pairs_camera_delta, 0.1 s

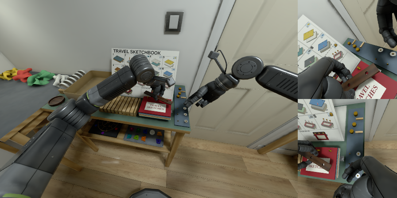R 175 22 442, -75 65 13, 23 7 97, 18, tips 15 30 124, 24 63 126, 7 63 125, -10 40 66, -22 39 60. L 48 -13 524, 1 73 68, -56 57 -60, 20, tips 15 -29 124, 23 -63 125, 6 -63 125, -10 -42 56, -22 -42 51. Base. Head 4 33. Camera 1257, -1 -73 -68

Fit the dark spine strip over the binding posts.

R: position x=+13 y=+1 z=-2 rotation rx=+6.3 ry=-2.8 rz=-8.1 grip=-1 thumb thumb_x=+0 thumb_y=+0 thumb_z=+1 index index_x=+0 index_y=+0 index_z=+0 middle middle_x=+0 middle_y=+0 middle_z=+0 ring ring_x=+0 ring_y=+0 ring_z=-1 little little_x=+0 little_y=+0 little_z=+0 | L: position x=-3 y=+2 z=+4 rotation rx=-0.2 ry=-7.7 rz=-7.1 grip=-15 thumb thumb_x=+1 thumb_y=-12 thumb_z=-3 index index_x=-1 index_y=+6 index_z=-2 middle middle_x=+1 middle_y=+5 middle_z=-2 ring ring_x=-1 ring_y=+1 ring_z=+1 little little_x=+0 little_y=+0 little_z=+0 | base forward=+0 left=+0 turn_left=+0.0
